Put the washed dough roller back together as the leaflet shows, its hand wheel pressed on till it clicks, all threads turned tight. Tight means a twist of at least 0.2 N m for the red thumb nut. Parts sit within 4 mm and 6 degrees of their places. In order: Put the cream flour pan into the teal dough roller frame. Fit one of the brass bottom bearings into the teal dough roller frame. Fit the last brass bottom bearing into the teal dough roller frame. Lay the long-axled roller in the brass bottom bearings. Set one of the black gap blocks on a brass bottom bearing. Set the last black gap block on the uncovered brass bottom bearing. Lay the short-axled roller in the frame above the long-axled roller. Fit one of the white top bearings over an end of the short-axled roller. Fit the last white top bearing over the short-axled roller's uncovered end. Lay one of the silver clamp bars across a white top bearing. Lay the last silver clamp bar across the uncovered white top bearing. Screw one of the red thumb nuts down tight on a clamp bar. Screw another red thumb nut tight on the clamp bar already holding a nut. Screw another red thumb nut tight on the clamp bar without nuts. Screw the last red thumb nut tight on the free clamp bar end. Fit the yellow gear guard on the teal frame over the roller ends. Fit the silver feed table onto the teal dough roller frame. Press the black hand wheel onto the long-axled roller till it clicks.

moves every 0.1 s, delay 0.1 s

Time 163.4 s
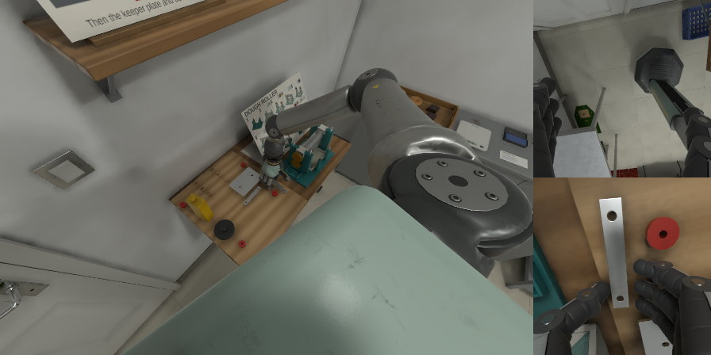C556 R506687369500600501428501431022t500479645i523520646m500519646r477519647e562567353 L369548211501600500580499559126t500576645i523426647m500426647r477426647e421481157 E464556

Rt500500499i500496500m500496500r500495500
Rt500500499m500496500r500495500
Ri500496500m500496500r500495500
R503503500m500496500r500495500
R503500501t500501500i500496501m500496500r500495500
R504484501m500496500r500495500
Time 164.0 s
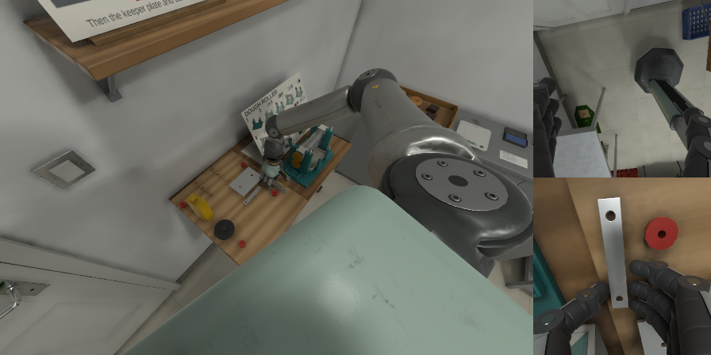C556 R505687369500600501428501431019t500478645i523516646m500514646r477513646e562567353 L369549211501600500580499559126t500576645i523426647m500426647r477426647e421481157 E464556

R505465502i500496500m500496500r500495500
R506453503500499500500i500495500m500496500r500495500
R508450504i500495500m500496500r500495500
R509450506500498500500i500495500m500496500
R510449507i500495500m500496500e515476497
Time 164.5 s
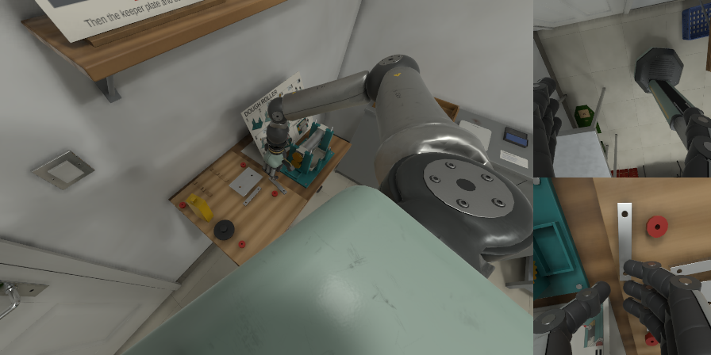C557 R508666371500600502428501430012t500479645i523509647m500508646r477505647e572556351 L369548211501600500580499559126t500576645i523426647m500426647r477426647e421481156 E464556

R512451510500498499500t500503499i500498499m500499500r500498499
R514455514t500510497i500496498m500497498r500496498
R520464521499498500500t500503500i500498500m500498500r500501500
R527473528499498500500t500504501i500498501r500501501e512484494
R532485533500498499500t500502501m500500501e507486496
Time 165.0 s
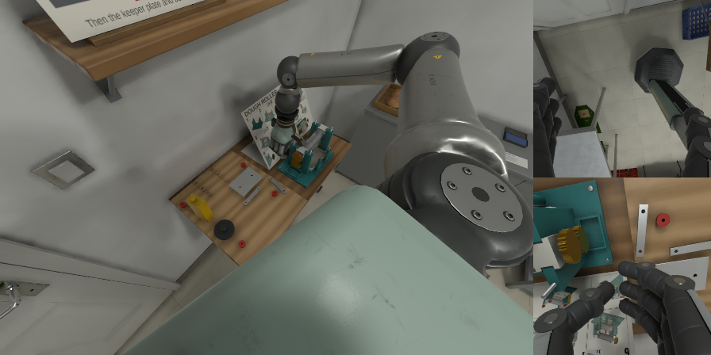C557 R517642380500600501431501428003t500484644i523505646m500504646r477503646e581546348 L369548211501600500581499559126t500576645i523426647m500426647r477426647e421481156 E464556

R533493536500498499500t500504500
R533498537500498499500t500505500
R534500538500498500500
R533500537t500504501
R534499537501498499500t500505500
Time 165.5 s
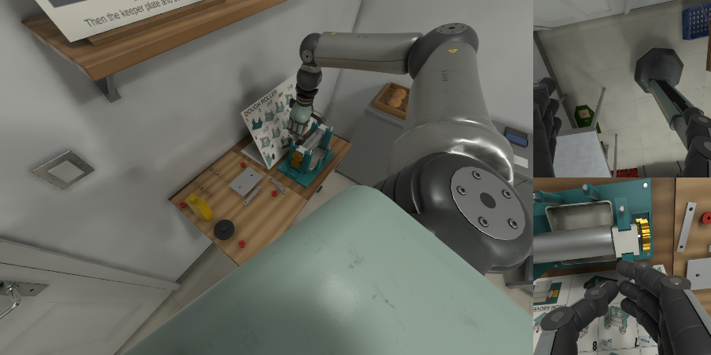C557 R535640400500600500434500425000t500488645i523504647m500504646r477504647e582545348 L369548211501600500580499559126t500576645i523426647m500426647r477426647e421481156 E464556

R534499537501498499500t500505500
R533499536t500504498i500499499m500498499r500498499e480499508
R533500536500498500500t500504498i500498499m500496499e472501511 Le498499501
R531501535m500496499
R524507526501499499500
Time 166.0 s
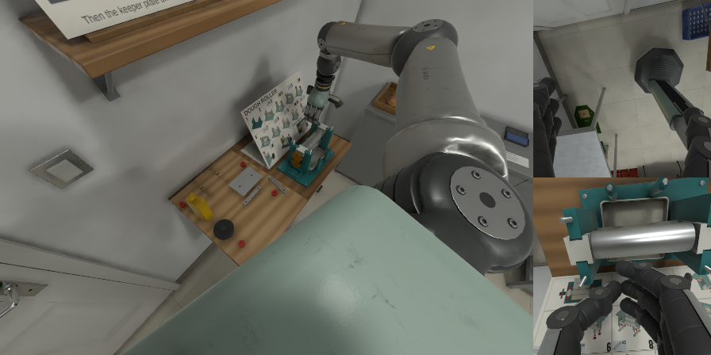C557 R553640421499600500437499423000t500491645i523503646m500506647r477503646e569547353 L369548211501600500580499559126t500576645i523426647m500426647r477426647e421481156 E464556

R517510518
R509506509
hold
hold
hold
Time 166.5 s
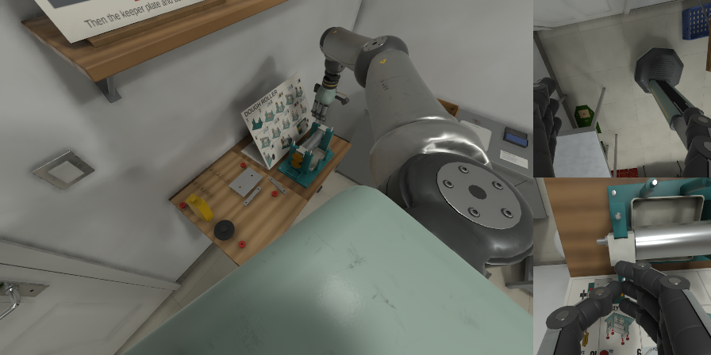C557 R559644428500600501437501422000t500491645i523502646m500506647r477502646e560552354 L369548211501600500580499559126t500576645i523426647m500426647r477426647e421481155 E464556

hold
hold
R499499498
R499499497
hold
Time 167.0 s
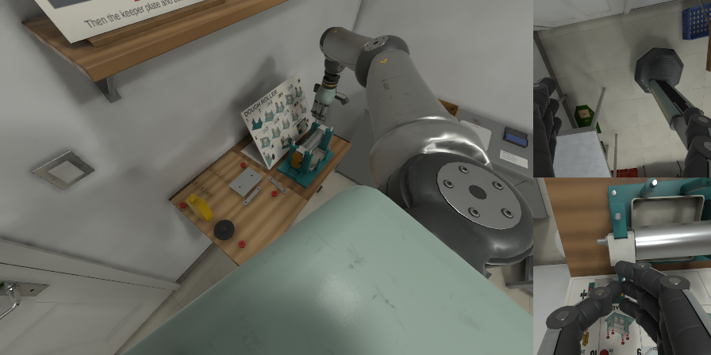C557 R559643428500600501437501422000t500491645i523502646m500506647r477502646e560552355 L369548211501600499580499559126t500576645i523426647m500426647r477426647e421481156 E464556

hold
hold
hold
R491489488t500501499i500502500m500498499r500502500
R482479477500501500500t500495500i500509501m500506500r500509501
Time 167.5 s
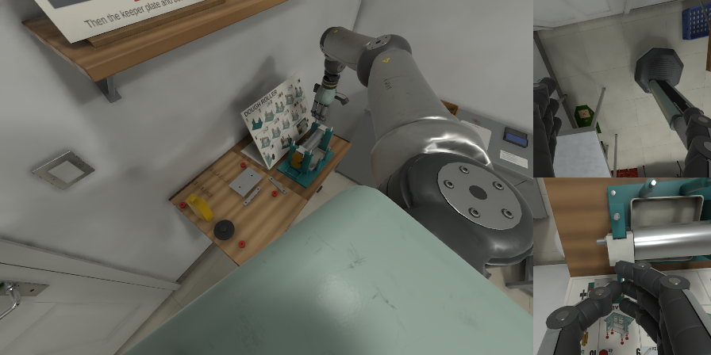C557 R559643428500600501437501422000t500491645i523502646m500506647r477502646e561552355 L369548211501600500580499559126t500576645i523426647m500426647r477426647e421481156 E464556

R474481468500502500500t500488500i500517501m500513499r500516501
R469491461500504500500t500487500i500517500m500513499r500517500
R465497457500504500500t500489500i500512500m500512500r500512500
R463500456500503501500e517496492
R462504457499503501500e508497496
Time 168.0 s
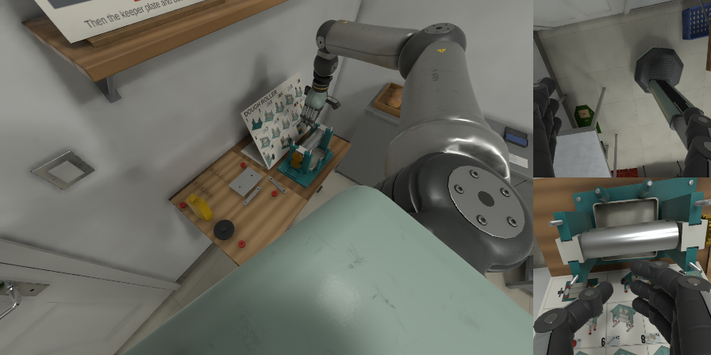C556 R543637409501600502433502426023t500479645i523520646m500519647r477520647e581545348 L369548211501600500580499559126t500576645i523426647m500426647r477426647e420481156 E464556

R464507457499504500500e502500499
R465511457499504500500i500501500e498503501
R466514458499504501500e494504503
R467516458499504501500
R467518460500503500500
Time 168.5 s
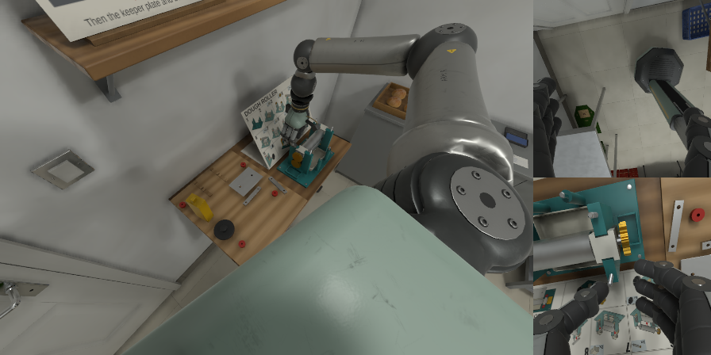C557 R523643386501600501427501431027t500477645i523521647m500521647r477521647e581546348 L369548211501600499580499559126t500576645i523426647m500426647r477426647e421481156 E464556

R470525463500503500500
R472531466499504501500
R480539475
R488547485
R496551493500500500500
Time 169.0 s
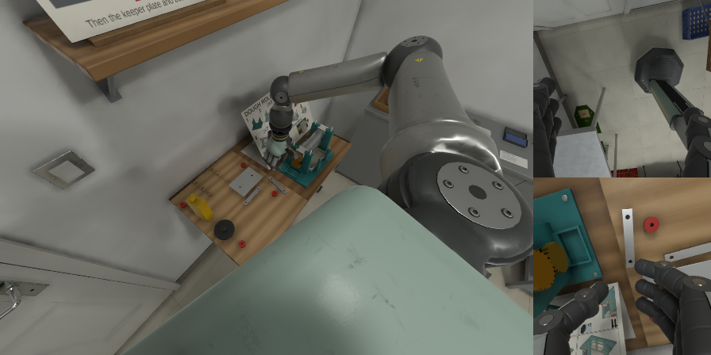C556 R510658370501600501424501435027t500477645i523522647m500521647r477521647e573552352 L369549211501600500580499559126t500576645i523426647m500426647r477426647e421481156 E464556

R500548497
R501531499
hold
hold
hold
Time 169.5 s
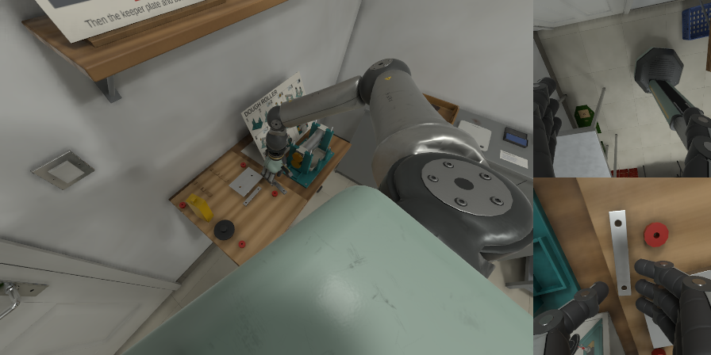C557 R508678368501600500424501435027t500477645i523522647m500521647r477521647e567562352 L369548211501600500580499559126t500576645i523426647m500426647r477426647e421481156 E464556

R501499499
hold
R502500500
R502500501
hold
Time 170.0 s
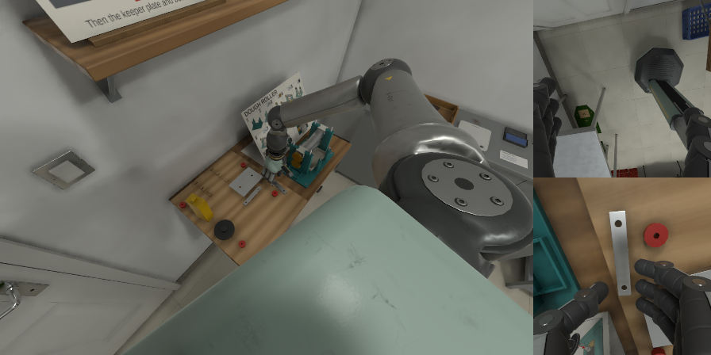C557 R508678368501600500424501435027t500477645i523522647m500522647r477521647e567562353 L369548211501600500580499559126t500576645i523426647m500426647r477426647e421481156 E464556

hold
hold
R499509498
R498519497501499501500
R499521497
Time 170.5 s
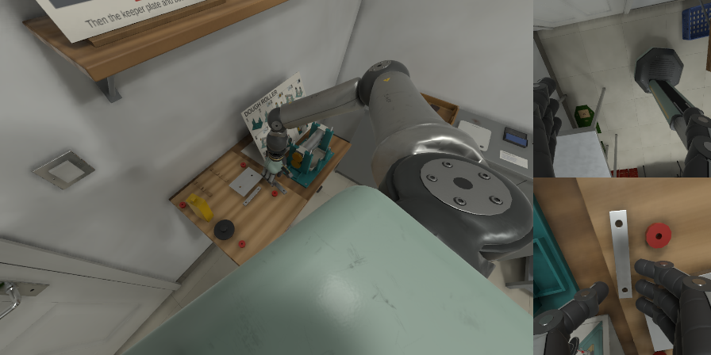C557 R508682368501600501424501435027t500477645i523522647m500521647r477521647e565564353 L369548211501600500580499559126t500576645i523426647m500426647r477426647e421481156 E464556

R500516498
R500508499
hold
hold
hold
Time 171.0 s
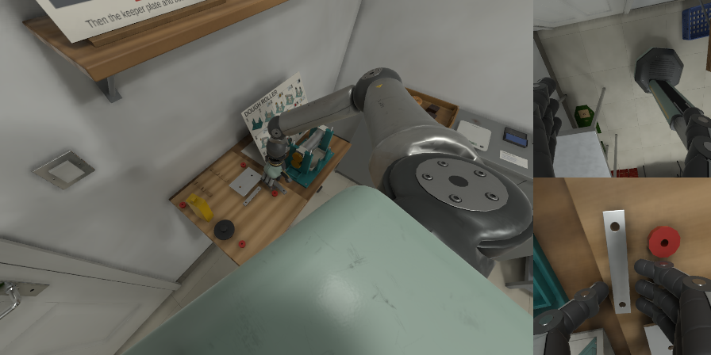C557 R508687368500600501424501434027t500477645i523521646m500521647r477521647e564567353 L369548211501600500580499559126t500576645i523426647m500426647r477426647e421481156 E464556

Rt500501500i500499500m500498500r500498500
Ri500500501m500499500r500499500
R501501499499500501500t500505499i500498500m500497500r500497500
Rt500510497i500495499m500495499r500495499
R501501500t500516494i500492497m500492497r500492497
R501502500500500501500t500514495i500492498m500492498r500492498
Rt500508498
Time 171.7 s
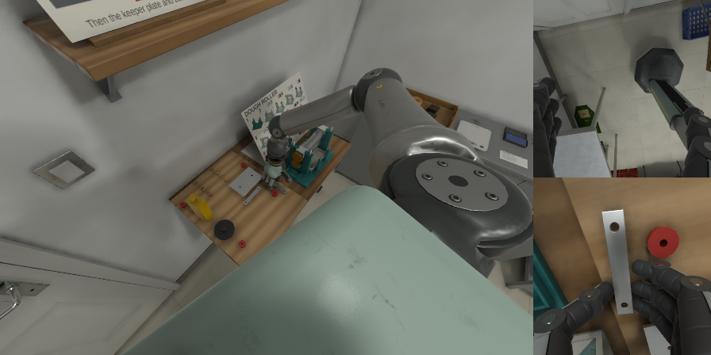C556 R508687368499600500424499435015t500484643i523517646m500517646r477517646e564567353 L369549211501600500580499559126t500576645i523426647m500426647r477426647e421481156 E464556

Rt500506498i500496499m500496499r500496499
Rt500505499i500497500m500496499
Rt500503499i500498500m500498500r500498499
hold
Rt500508497i500496499m500495499r500495499
R502501500500500500500t500510496i500495498m500494498r500493498
Rt500512496i500494498m500493498
Rr500493498
R502500500t500511496
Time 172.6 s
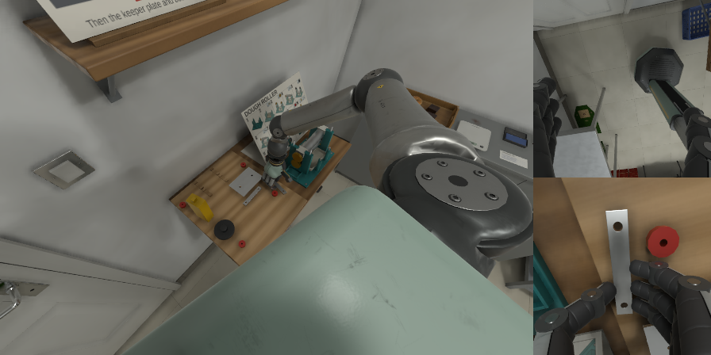C556 R508687368498600500424498435013t500485643i523516646m500516646r477516646e565567353 L369549211501600500580499559126t500576645i523426647m500426647r477426647e421481156 E464556

hold
R501499500
R501498499
R501497499
R501496499i500493498m500492497r500492497
R500494499
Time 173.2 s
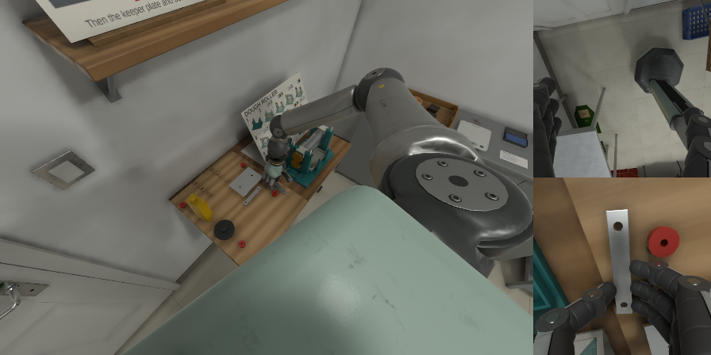C557 R508686368498600500424499435013t500485643i523516646m500516646r477515646e565567352 L369548211501600500580499559126t500576645i523426647m500426647r477426647e421481156 E464556

R500493499
R500493500
R501493500e500494501
R501495499
R500497499
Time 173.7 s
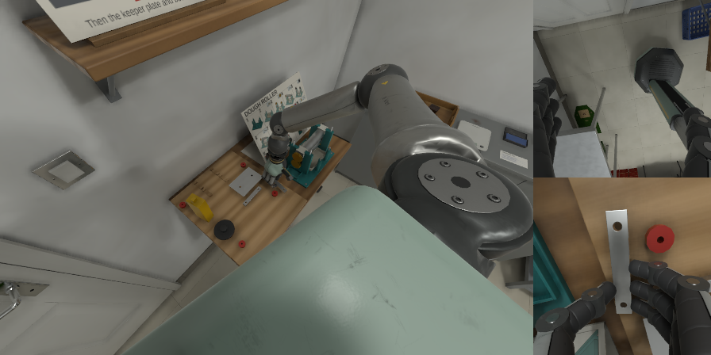C557 R508683368498600500424499435013t500485644i523516646m500515646r477515646e566565352 L369548211501600500580499559126t500576645i523426647m500426647r477426647e421481156 E464556

hold
Rt500513494m500493498r500493498
R501497499
R501489499t500506499i500496500m500497500r500497500
R501478499t500490506i500505503m500505503r500505503
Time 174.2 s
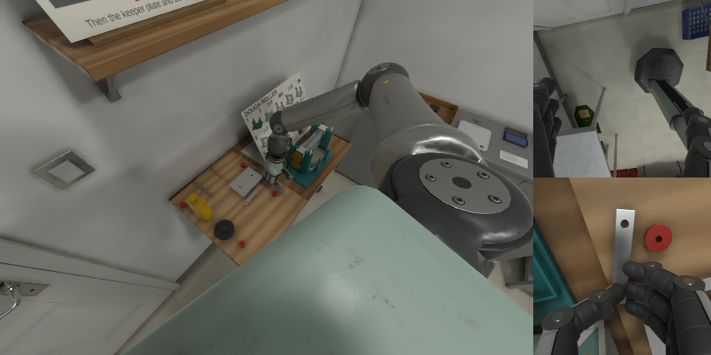C557 R508681368498600500424499435000t500495639i523509644m500510644r477508644e567563352 L369548211501600500580499559126t500576645i523426647m500426647r477426647e421481156 E464556

R501470500t500493506i500502503m500501503r500502503
R502480500t500496504i500499502m500499502r500500502
Rt500501502m500496501r500497501
Rt500504501i500495500m500494500r500495500
R500500499500498500500t500497500i500501500m500501499r500502500
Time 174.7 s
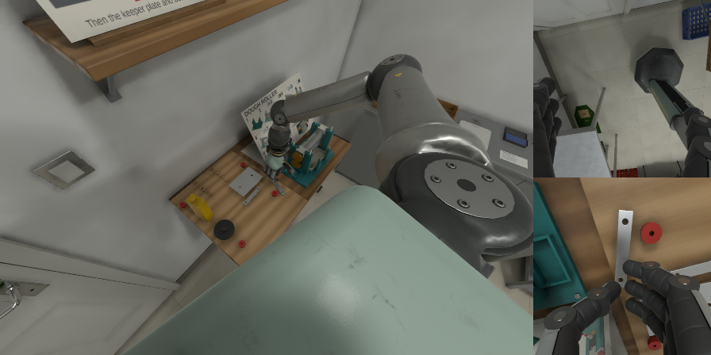C556 R508673368498600500424499435002t500490645i523509647m500510647r477509647e570560352 L369548211501600500580499559126t500576645i523426647m500426647r477426647e421481156 E464556

R501500498500486500500t500493500i500506500m500506500r500506500
R502500497501472500500t500489500i500510500m500510500r500511500
R502500496501465500500t500488500i500511500m500512500r500512500
R502501496501464500500m500508500
R502501496501463500500i500505500r500505500e495495502
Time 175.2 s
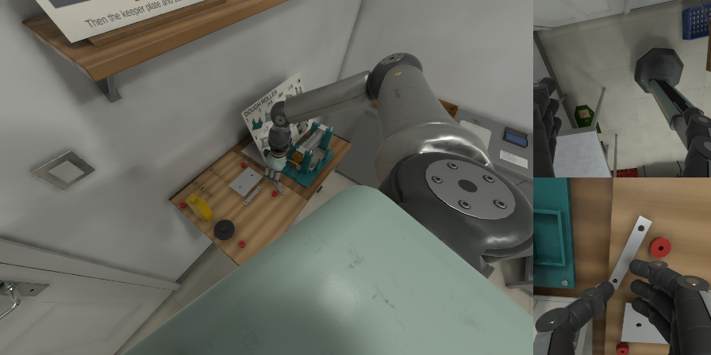C557 R509673367499600500458499409020t500481645i523518647m500518647r477518647e570559352 L369548211501600500580499559126t500576645i523426647m500426647r477426647e421481156 E464556

R503501497501463500500e495494502
R502501498501463500500
R503501497500464500500
R502500498500464500500
R502501498501464500500e500501500
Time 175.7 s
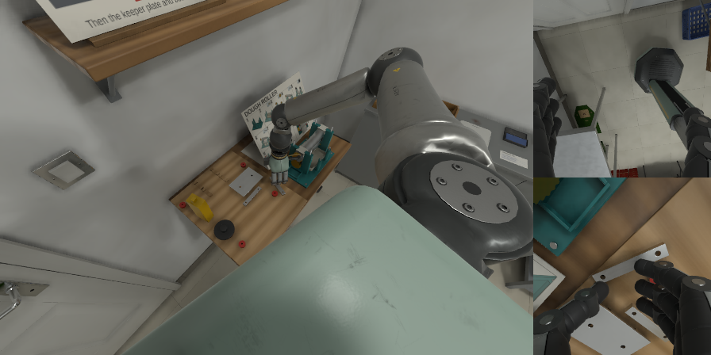C557 R510674366499600500533500405027t500477645i523521647m500521647r477522647e569556353 L369549211501600500580499559126t500576645i523426647m500426647r477426647e421481156 E464556

R502501498501463500500
R503501498501464499500
R502500498501464499500e499503500
R501501498500463500500
R501501499500463500500
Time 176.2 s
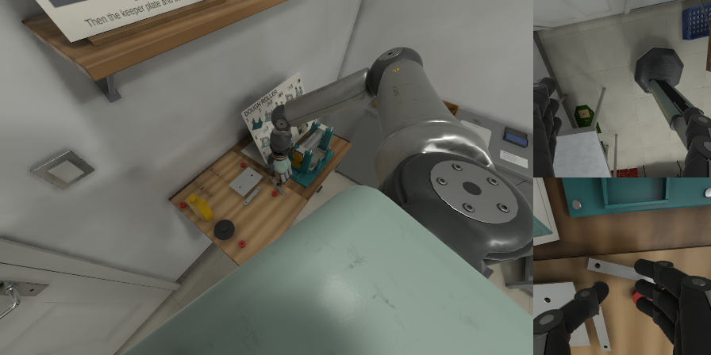C557 R511675365500600500582500443027t500477645i523521647m500521647r477522647e569557353 L369548211501600500580499559126t500576645i523426647m500426647r477426647e421481156 E464556

R501500500501464500500e499501500
R501500499501464499500e499503500
R501501498500464499500
R500501499500464500500
R500501499501464500500e499501500
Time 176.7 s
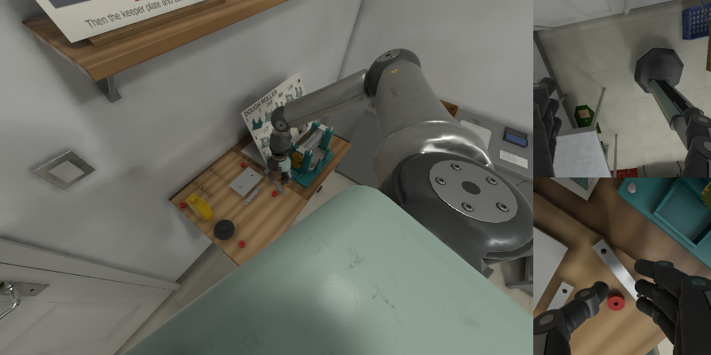C557 R511676365501600501600499509027t500477645i523521647m500521647r477522647e568557353 L369548211501600500580499559126t500576645i523426647m500426647r477426647e421481156 E464556

R500504498501467499500e498506500
R501507497500473499500e498507500
R502506497500484500500e499504500
hold
R501500499500499500500
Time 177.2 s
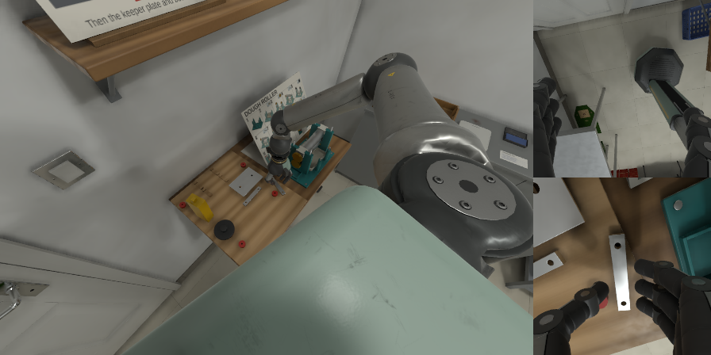C557 R511679365501600502585498553027t500477645i523521647m500521647r477522647e568559353 L369548211501600500580499559126t500576645i523426647m500426647r477426647e421481156 E464556

hold
hold
R501508498
R501518498499500500500
R501520498
R501516499
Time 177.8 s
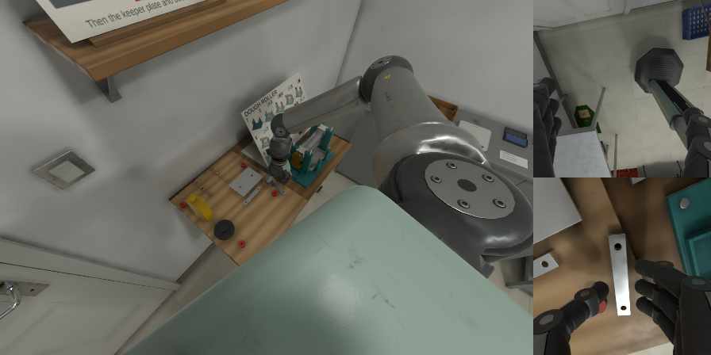C557 R511684364501600500584499554027t500477645i523521647m500521647r477522647e565562353 L369548211501600500580499559126t500576645i523426647m500426647r477426647e421481156 E464556

R500509499
hold
hold
hold
Rt500500501i500498500m500499500r500499500
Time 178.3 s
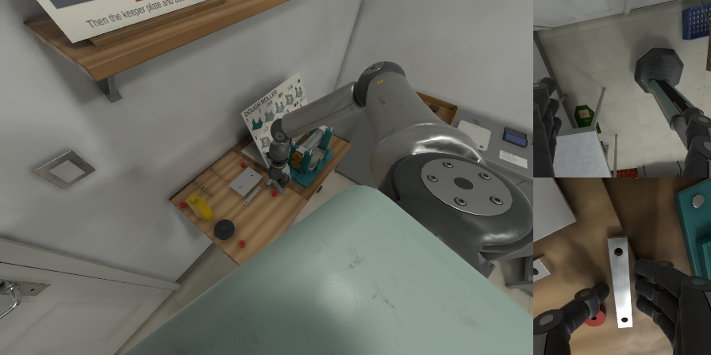C556 R511687365501600501584499554026t500477645i523521647m500521647r477522647e564564354 L369549211501600500580499559126t500576645i523426647m500426647r477426647e421481157 E464556

R501501499t500504500i500495500m500495500r500495500
hold
Rt500505500i500499500m500495500r500495500
R502501499m500495500r500495500
Rt500504500m500495500r500495500
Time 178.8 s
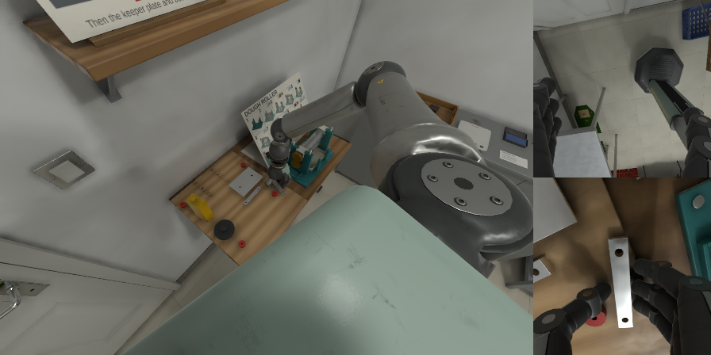C556 R511687364501600501584499554019t500480645i523521647m500517647r477517647e565563353 L369549211501600500580499559126t500576645i523426647m500426647r477426647e421481156 E464556

Rt500505500m500495500r500495500
Rt500500501m500499500r500495500
R502501499t500503499i500496499m500498499r500499499
Rt500510496i500493498m500495498r500496498
R502501499t500515493i500491497m500491496r500493496
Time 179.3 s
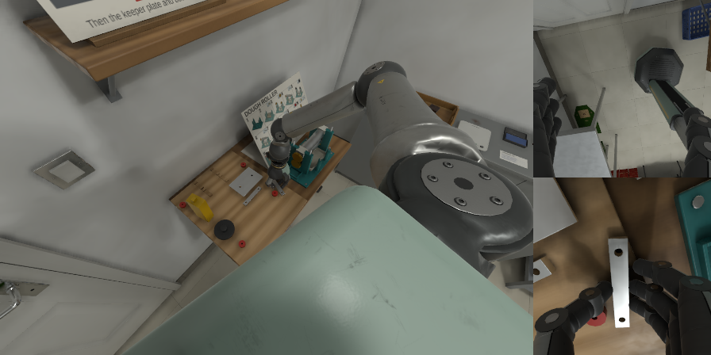C556 R511687365501600501584499554016t500481645i523520647m500514647r477513647e565563353 L369549211501600500580499559126t500576645i523426647m500426647r477426647e421481156 E464556

Rt500516493
R502499499i500494498m500491497r500492497
R502498499
R501496499m500490497
R500495499
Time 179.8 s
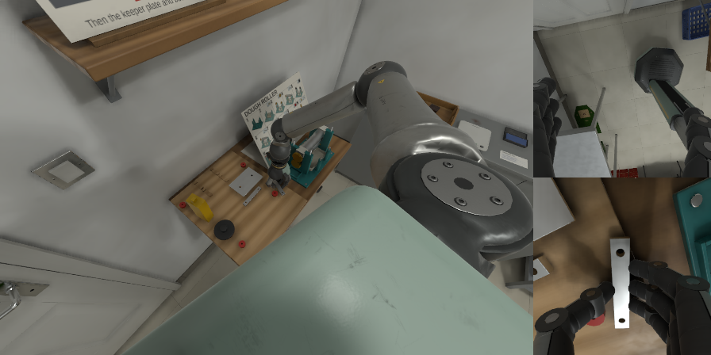C557 R511686364501600500584499554013t500483644i523516646m500514647r477513646e565563353 L369548211501600500580499559126t500576645i523426647m500426647r477426647e421481156 E464556

R500493499
R500492499
R500494500
hold
hold
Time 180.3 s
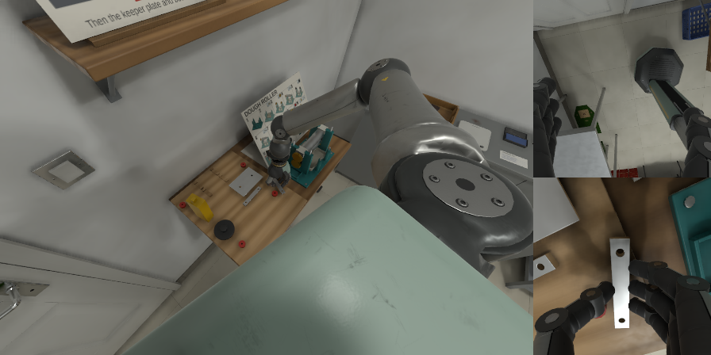C557 R511684364501600501584499554013t500483644i523516646m500514647r477512646e566562353 L369548211501600500580499559126t500576645i523426647m500426647r477426647e421481156 E464556

R501487499
R503475499500501500500
R505469501500508500500
R507468502500516500500
R509466503500524500500
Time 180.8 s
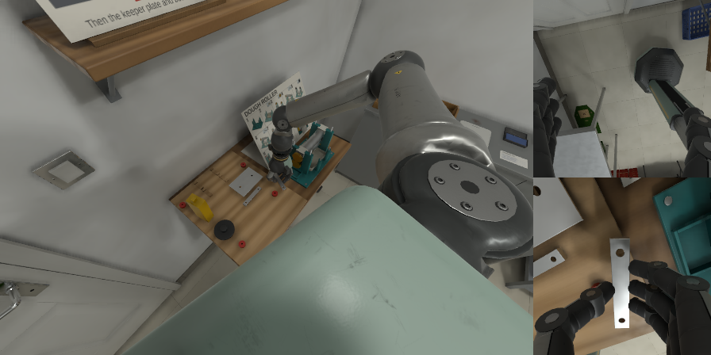C557 R512673365501600501589499546013t500483644i523516646m500514647r477512646e570558352 L369548211501600500580499559126t500576645i523426647m500426647r477426647e421481156 E464556

R509464503499529500500e516486495
R510461504499531500500e517485494
R511460505500532500500e518485492
R514461507500532500500
R516463511500532500500
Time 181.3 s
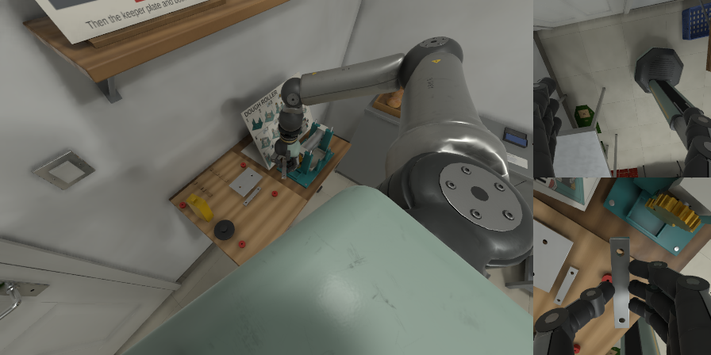C557 R518653367500600500600500492013t500483644i523516646m500514647r477512646e581551348 L369549211501600500580499559126t500576645i523426647m500426647r477426647e421481156 E464556

R518470515500532499500
R520478519500532499500
R521486522500531500500
R523492525500532500500
R525496528500532500500
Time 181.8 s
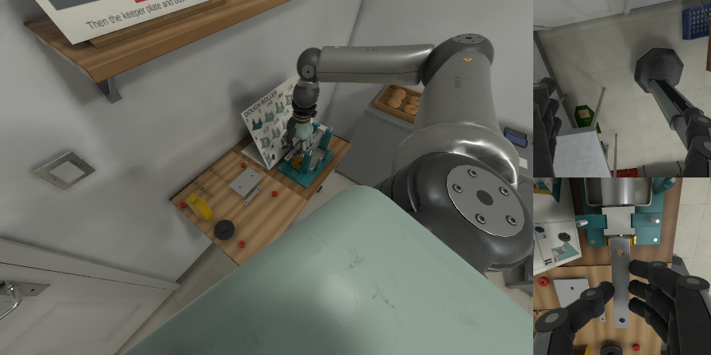C557 R530640380500600500572500431013t500483644i523515646m500514647r477512646e590548343 L369549211501600500580499559126t500576645i523426647m500426647r477426647e420481156 E464556

R528498531500531499500
R529499533500531499500
R527499533500532500500
R527499532501532500500
R528499533501532500500e492498504
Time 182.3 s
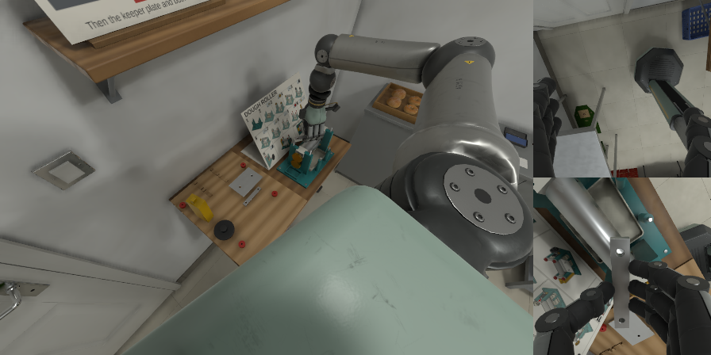C557 R545640398500600499520499402013t500483644i523515646m500514647r477512646e590549343 L369549211501600500580499559126t500576645i523426647m500426647r477426647e420481156 E464556

R528499533501532500500e488495506
R527498533501531499500e484494509
R525498530500531499500
R522499526500531499500
R519501521501528499500
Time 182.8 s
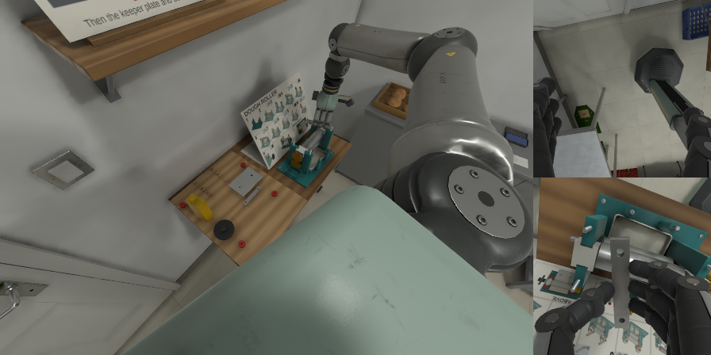C557 R558639414500600499466499406013t500483644i523515646m500514647r477512646e583547347 L369548211501600500580499559126t500576645i523426647m500426647r477426647e421481156 E464556

R516501518501522500500
R514505516501512500500
R511509512501504499500
R506506506
hold
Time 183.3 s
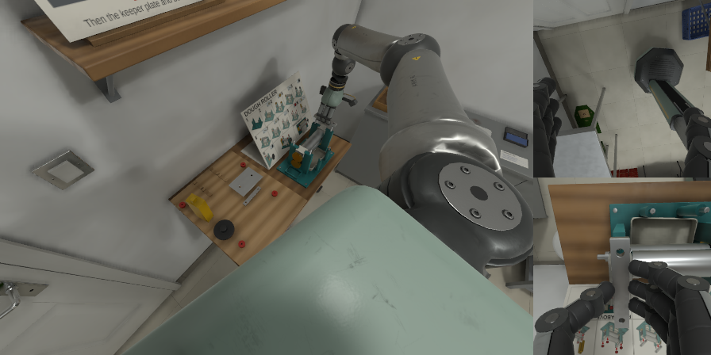C557 R565643423501600500442500419013t500483644i523515646m500514647r477512646e571551352 L369548211501600500580499559126t500576645i523426647m500426647r477426647e421481156 E464556

hold
Rt500514495m500489496r500493498
hold
hold
R499499498
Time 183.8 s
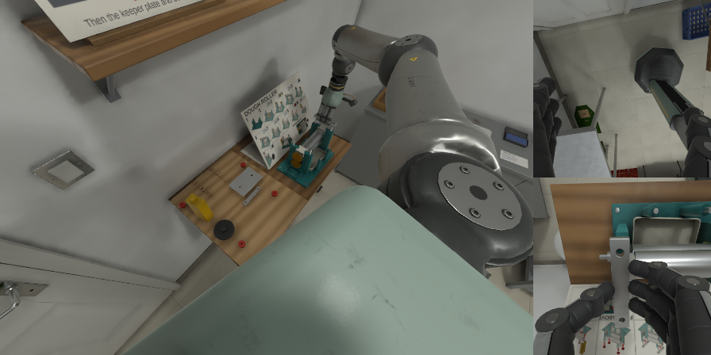C557 R565643423501600500442501419013t500483644i523515646m500514647r477513647e571551352 L369548211501600500580499559126t500576645i523426647m500426647r477426647e421481156 E464556

R499499497
hold
hold
hold
R499501498501500501500
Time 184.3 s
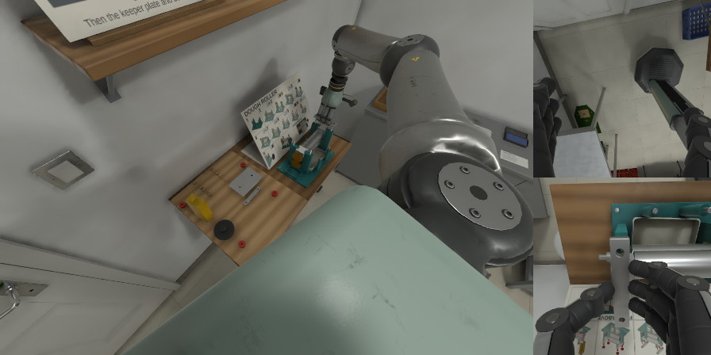C557 R565643423501600500442501419013t500483645i523515646m500514647r477513647e572551352 L369548211501600500580499559126t500576645i523426647m500426647r477426647e421481156 E464556

R498504498502500501500
R499503498
R500501499
R500502499
R500504498
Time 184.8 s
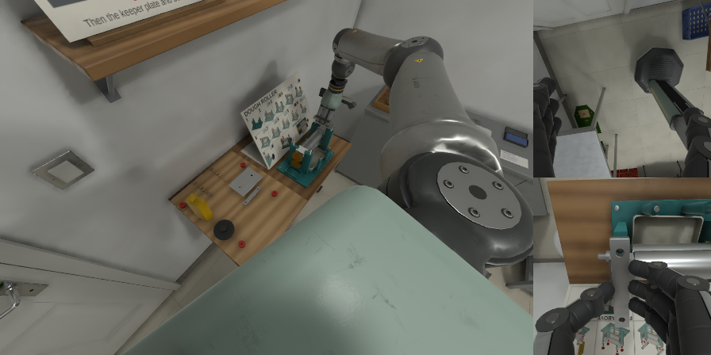C557 R565645423500600502442501419013t500483645i523515646m500514647r477513647e574552351 L369548211501600500580499559126t500576645i523426647m500426647r477426647e421481156 E464556

R500502498
hold
hold
R500505498
R500512498
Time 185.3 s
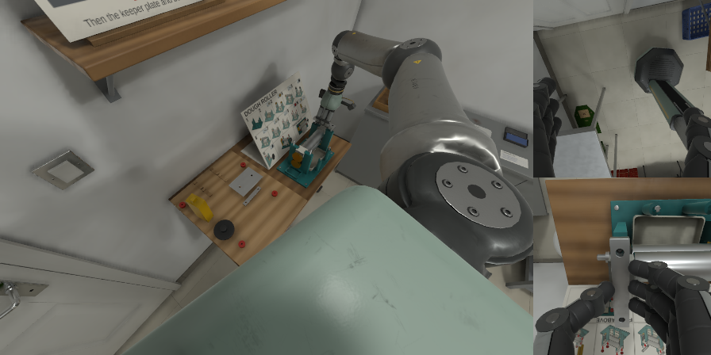C557 R565646423500600502442501419013t500483645i523515646m500514647r477513647e574552351 L369548211501600500580499559126t500576645i523426647m500426647r477426647e421481156 E464556

R500513498
R500510499
hold
R500500498
R500500498
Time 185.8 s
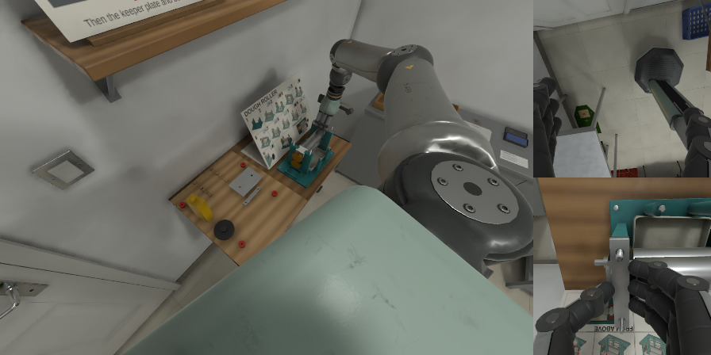C557 R565652423500600502442501419013t500483645i523515646m500513646r477512647e572555351 L369548211501600500580499559126t500576645i523426647m500426647r477426647e421481156 E464556

hold
Rt500511496i500496499m500492497r500495498
Rt500504499i500499500m500497499r500498499
Rt500499500i500501500m500501500r500501500
hold
Rt500499500i500501500m500501500r500501500
Ri500501500m500501500r500501500
Rt500497499i500503500m500504500r500504500
Rt500495499i500505500m500508500r500508500
R500498498t500495499m500509500r500510500
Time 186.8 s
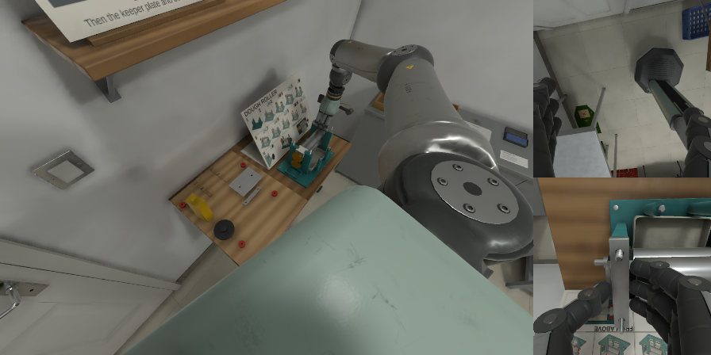C557 R565652423500600502442501419018t500480645i523518646m500515646r477515646e572555351 L369548211501600500580499559126t500576645i523426647m500426647r477426647e421481156 E464556

R500489498t500497500m500509500r500510500
R500481499t500500501i500501501m500503501r500503501
R500485499m500500501r500499501
Rm500498500r500498500
Rm500498500
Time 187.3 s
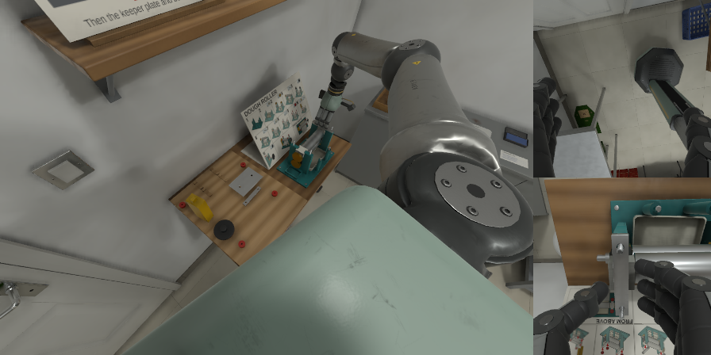C557 R565647423500600502442501419029t500477645i523522647m500523647r477522647e574553351 L369548211501600500580499559126t500576645i523426647m500426647r477426647e421481156 E464556

hold
Rt500499500i500501500
R500499498t500492502i500512503m500507502r500511503
Rt500475505i500534503m500524504r500538503
Rt500462503i500561494m500541502r500565492
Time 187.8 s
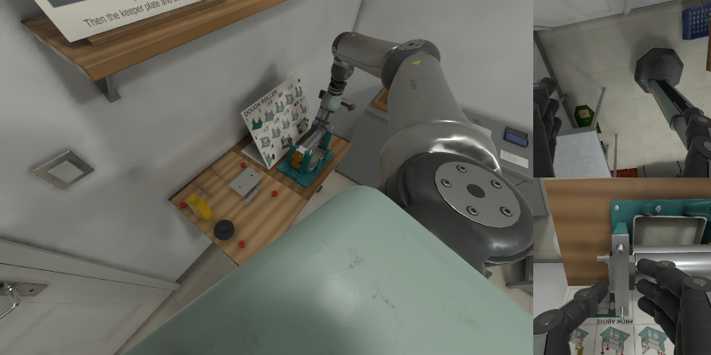C557 R565647423500600502442501419034t500474646i523527649m500525648r477527648e574553351 L369548211501600499580499559126t500576645i523426647m500426647r477426647e421481156 E464556

Rt500457499i500565483m500544498r500567481
Ri500548480
Rt500480495m500516496
Rt500489496i500511491r500508493
hold
